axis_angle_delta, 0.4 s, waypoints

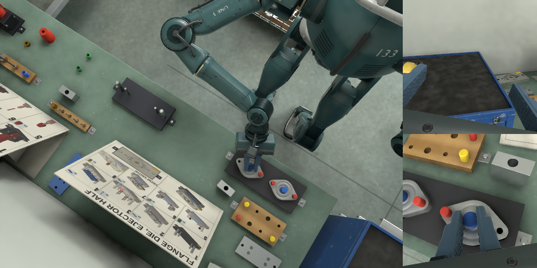R 463 -38 850, 57 33 -76, 50 -87 0, 18. L 345 421 1116, 99 -13 -7, -15 -96 -25, 110. Base. Camera 620 -114 1902, -15 -10 -98, -55 84 0

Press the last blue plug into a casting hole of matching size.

right position: 0.0 0.0 -1.3; gripper: 0.0
left position: 0.0 0.0 0.0
base: 0.0 0.0 0.0
